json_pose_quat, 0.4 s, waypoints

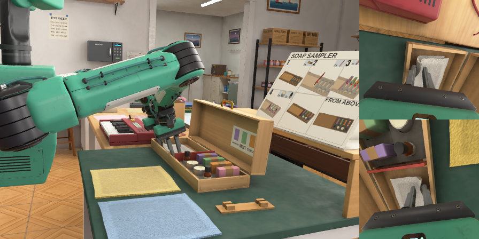R 578 148 42, 30 0 -95, -95 1 -30, 18. L 578 316 41, 30 -1 -95, 95 -1 30, 18. Base. Camera 153 -957 379, 36 92 -17, 93 -36 5
{"right": {"position": [0.578, 0.148, 0.042], "rotation": [0.110, -0.696, 0.701, -0.106], "gripper": 0.018}, "left": {"position": [0.578, 0.316, 0.041], "rotation": [0.108, 0.703, 0.695, 0.105], "gripper": 0.018}, "base": [0.000, 0.000, 0.000]}

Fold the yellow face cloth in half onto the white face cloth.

{"right": {"position": [0.570, 0.144, 0.078], "rotation": [0.104, -0.697, 0.702, -0.101], "gripper": 0.029}, "left": {"position": [0.571, 0.312, 0.077], "rotation": [0.102, 0.704, 0.696, 0.100], "gripper": 0.028}}
